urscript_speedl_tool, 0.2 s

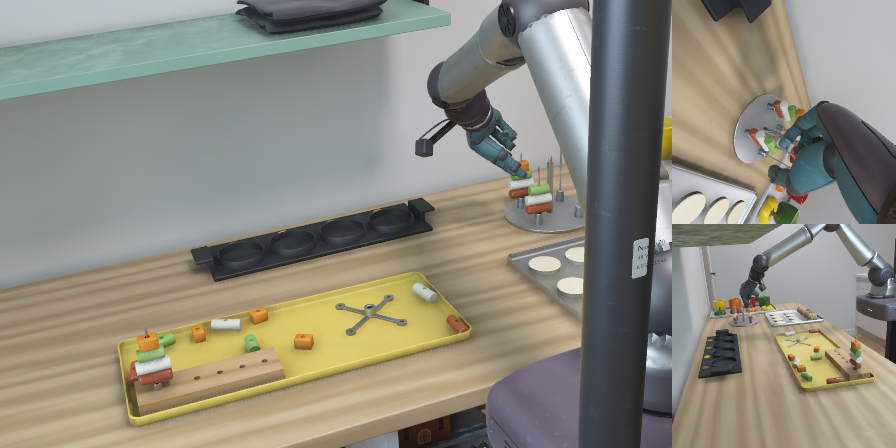R 265 549 1374, 69 72 -9, -15 27 95, 13, tips 15 27 124, 15 67 126, 6 44 74, -10 41 66, -21 39 59. Base. Camera 1498, -4 41 91, 100 9 0

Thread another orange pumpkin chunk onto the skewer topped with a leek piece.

speedl(in_tool([0.195, -0.109, -0.054, -0.02, 0.36, 0.18]), a=5)
rq_move(220)
set_thumb([0.000, 0.000, 0.000])
set_index([0.000, 0.000, 0.000])
set_middle([0.000, 0.000, 0.000])
set_ring([0.000, 0.000, 0.000])
set_little([0.000, 0.000, 0.000])
set_base([0.000, 0.000, 0.00])
